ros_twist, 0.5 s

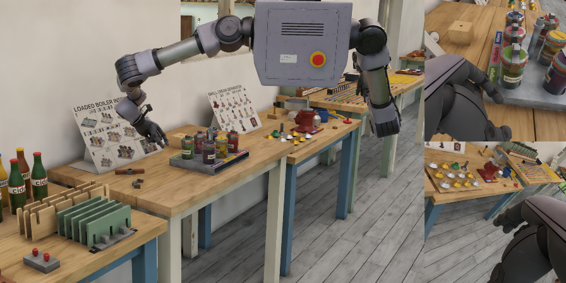R 496 -329 317, 6 0 -100, 100 0 6, 96, tips 15 -12 123, 26 105 124, 5 106 125, -16 106 122, -40 102 103. L 336 493 122, -17 -57 -80, -99 11 13, 18, tips 15 -24 124, 22 -69 126, 5 -44 74, -11 -41 66, -27 -38 59. Base. Camera -1636 159 709, 96 6 -28, 7 -100 2

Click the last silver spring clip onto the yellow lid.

right_twist: {linear: {x: 0.000, y: 0.000, z: 0.000}, angular: {x: 0.00, y: 0.00, z: 0.00}}
right_gripper: {position: 0.096}
right_thumb: {thumb_x: 0.000, thumb_y: 0.000, thumb_z: 0.000}
right_index: {index_x: 0.000, index_y: 0.000, index_z: 0.000}
right_middle: {middle_x: 0.000, middle_y: 0.000, middle_z: 0.000}
right_ring: {ring_x: 0.000, ring_y: 0.000, ring_z: 0.000}
right_little: {little_x: 0.000, little_y: 0.000, little_z: 0.000}
left_twist: {linear: {x: -0.162, y: 0.117, z: -0.087}, angular: {x: 0.03, y: -0.01, z: 0.33}}
left_gripper: {position: 0.017}
left_thumb: {thumb_x: 0.000, thumb_y: 0.000, thumb_z: 0.000}
left_index: {index_x: 0.000, index_y: 0.000, index_z: 0.000}
left_middle: {middle_x: 0.000, middle_y: 0.000, middle_z: 0.000}
left_ring: {ring_x: 0.000, ring_y: 0.000, ring_z: 0.000}
left_little: {little_x: 0.000, little_y: 0.000, little_z: 0.000}
cmd_vel: {linear: {x: 0.000, y: 0.000}, angular: {z: 0.000}}
